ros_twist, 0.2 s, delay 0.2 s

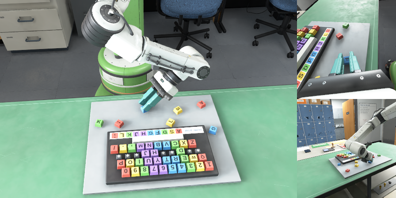R 672 -74 38, 17 -76 -63, -98 -22 0, 21. Base. Camera 1290 -223 722, -67 18 -72, 26 97 0

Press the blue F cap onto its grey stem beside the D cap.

twist: {linear: {x: 0.048, y: 0.003, z: 0.107}, angular: {x: 0.11, y: 0.06, z: 0.62}}
gripper: {position: 0.015}
cmd_vel: {linear: {x: 0.000, y: 0.000}, angular: {z: 0.00}}
